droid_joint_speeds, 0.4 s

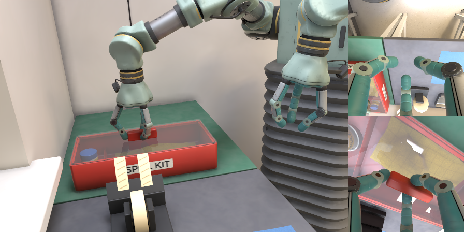R joints 110 -13 127 77 38 77 -29, 568 -346 99, -2 -2 -100, -73 68 0, 31, tips 0 -37 146, 14 9 147, -15 10 146. L joints 117 20 -114 106 -90 72 137, 467 27 170, 7 -15 -99, 20 97 -14, 30, tips 0 23 147, 20 -11 146, -20 -11 146. Torso joints 313. Base. Camera 1101 194 435, -74 -57 -36, -59 80 -7

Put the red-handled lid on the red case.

[0.00, 0.00, 0.00, 0.01, 0.00, 0.00, 0.00, 0.69, 0.000, -0.025, 0.001, 0.033, 0.017, 0.002, -0.030, 0.017, 0.002, 0.00, 0.00, 0.00, 0.01, 0.00, 0.00, 0.01, 0.78, 0.000, 0.000, 0.000, 0.000, 0.000, 0.000, 0.000, 0.000, 0.000, 0.000, 0.000, 0.000, 0.000]
